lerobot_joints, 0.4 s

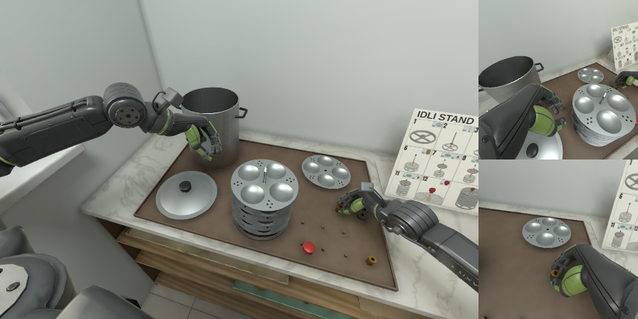R joints 54 43 -71 95 -139 46 -104, 567 -122 890, 5 47 -88, 99 -13 -2, 11, tips 15 33 124, 24 60 125, 6 58 125, -10 40 62, -21 40 56. L joints 72 84 -64 124 87 -53 52, 433 254 1098, 0 -49 -87, -100 0 0, 12, tips 15 -34 124, 24 -60 125, 6 -60 125, -10 -40 66, -22 -39 59. Torso joints 467. Base. Camera 99 34 1441, 67 29 -68, 40 -92 0
{"right_j1.pos": 54.4, "right_j2.pos": 42.6, "right_j3.pos": -70.7, "right_j4.pos": 94.7, "right_j5.pos": -139.0, "right_j6.pos": 46.5, "right_j7.pos": -104.0, "right_grip.pos": 11, "right_thumb_x.pos": 14.7, "right_thumb_y.pos": 33.3, "right_thumb_z.pos": 123.6, "right_index_x.pos": 23.7, "right_index_y.pos": 59.8, "right_index_z.pos": 125.4, "right_middle_x.pos": 6.3, "right_middle_y.pos": 58.1, "right_middle_z.pos": 125.2, "right_ring_x.pos": -9.6, "right_ring_y.pos": 39.9, "right_ring_z.pos": 61.6, "right_little_x.pos": -20.6, "right_little_y.pos": 39.5, "right_little_z.pos": 56.0, "left_j1.pos": 72.4, "left_j2.pos": 84.0, "left_j3.pos": -63.6, "left_j4.pos": 124.1, "left_j5.pos": 87.3, "left_j6.pos": -52.8, "left_j7.pos": 51.7, "left_grip.pos": 12, "left_thumb_x.pos": 15.2, "left_thumb_y.pos": -33.6, "left_thumb_z.pos": 124.3, "left_index_x.pos": 23.7, "left_index_y.pos": -60.3, "left_index_z.pos": 125.3, "left_middle_x.pos": 6.1, "left_middle_y.pos": -60.2, "left_middle_z.pos": 124.9, "left_ring_x.pos": -9.9, "left_ring_y.pos": -40.1, "left_ring_z.pos": 65.8, "left_little_x.pos": -21.7, "left_little_y.pos": -39.4, "left_little_z.pos": 59.2, "t1.pos": 466.6, "forward.pos": 0.0, "left.pos": 0.0, "turn_left.pos": 0.0}

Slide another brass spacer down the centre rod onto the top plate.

{"right_j1.pos": 58.8, "right_j2.pos": 42.8, "right_j3.pos": -69.6, "right_j4.pos": 102.4, "right_j5.pos": -137.6, "right_j6.pos": 55.6, "right_j7.pos": -101.4, "right_grip.pos": 0, "right_thumb_x.pos": 15.8, "right_thumb_y.pos": 39.2, "right_thumb_z.pos": 122.6, "right_index_x.pos": 22.8, "right_index_y.pos": 55.1, "right_index_z.pos": 124.1, "right_middle_x.pos": 6.2, "right_middle_y.pos": 55.1, "right_middle_z.pos": 123.9, "right_ring_x.pos": -9.6, "right_ring_y.pos": 39.8, "right_ring_z.pos": 58.6, "right_little_x.pos": -20.7, "right_little_y.pos": 39.6, "right_little_z.pos": 53.4, "left_j1.pos": 72.4, "left_j2.pos": 84.0, "left_j3.pos": -63.6, "left_j4.pos": 124.1, "left_j5.pos": 87.3, "left_j6.pos": -52.7, "left_j7.pos": 51.6, "left_grip.pos": 13, "left_thumb_x.pos": 15.2, "left_thumb_y.pos": -33.4, "left_thumb_z.pos": 124.3, "left_index_x.pos": 23.7, "left_index_y.pos": -60.5, "left_index_z.pos": 125.4, "left_middle_x.pos": 6.1, "left_middle_y.pos": -60.1, "left_middle_z.pos": 124.7, "left_ring_x.pos": -9.9, "left_ring_y.pos": -40.2, "left_ring_z.pos": 65.3, "left_little_x.pos": -21.5, "left_little_y.pos": -39.0, "left_little_z.pos": 59.2, "t1.pos": 466.6, "forward.pos": 0.0, "left.pos": -0.2, "turn_left.pos": 0.0}
